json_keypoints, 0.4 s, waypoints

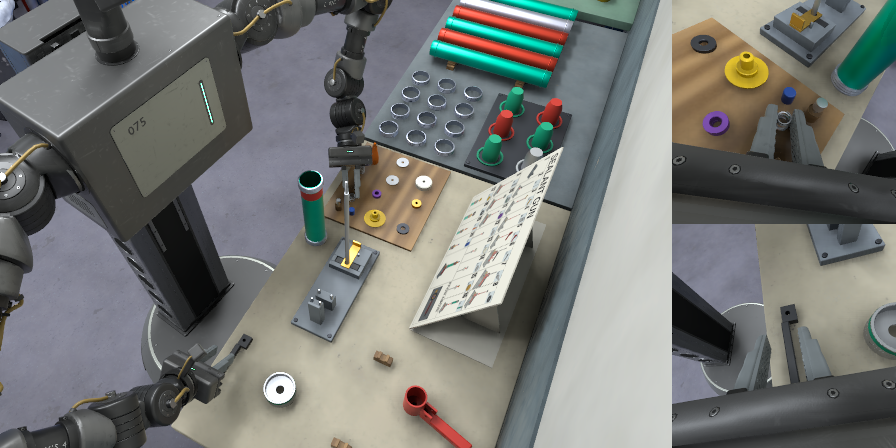R 302 -185 54, -12 76 -64, 99 15 0, 31. L 268 340 27, 51 -65 -57, -78 -62 0, 16. Base. Camera 763 -368 1109, -36 46 -82, 81 59 -2
{"right": {"points": [316.0, -275.6, 131.8, 276.8, -188.9, 54.4, 327.4, -180.9, 54.6]}, "left": {"points": [206.9, 417.2, 94.8, 254.2, 328.6, 26.7, 282.3, 351.0, 26.5]}, "base": [0.0, 0.0, 0.000]}

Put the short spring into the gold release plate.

{"right": {"points": [316.0, -275.9, 131.9, 276.8, -189.1, 54.5, 327.4, -181.2, 54.7]}, "left": {"points": [280.5, 394.8, 231.7, 290.4, 295.3, 163.4, 322.1, 303.8, 163.4]}}
